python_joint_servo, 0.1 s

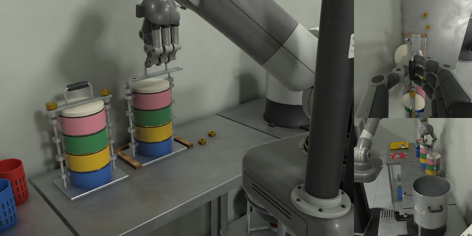R joints -86 51 -101 102 27 96 118, 558 190 314, 22 3 -98, -96 -20 -22, 12, tips 0 -20 175, 30 12 178, 0 15 177, -30 12 177. Torso joints 674. Camera -450 570 559, 85 -37 -38, -41 -91 -4
arm.servo_j([-1.499, 0.883, -1.771, 1.782, 0.465, 1.674, 2.060])
arm.gripper.move(0.012)
arm.move_thumb(0.000, -0.020, 0.175)
arm.move_index(0.030, 0.012, 0.178)
arm.move_middle(0.000, 0.015, 0.177)
arm.move_ring(-0.030, 0.012, 0.177)
torso.move(0.674)

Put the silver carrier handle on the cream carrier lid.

arm.servo_j([-1.474, 0.889, -1.749, 1.755, 0.480, 1.676, 2.067])
arm.gripper.move(0.000)
arm.move_thumb(0.000, 0.002, 0.165)
arm.move_index(0.030, -0.001, 0.172)
arm.move_middle(0.000, 0.003, 0.173)
arm.move_ring(-0.030, 0.000, 0.172)
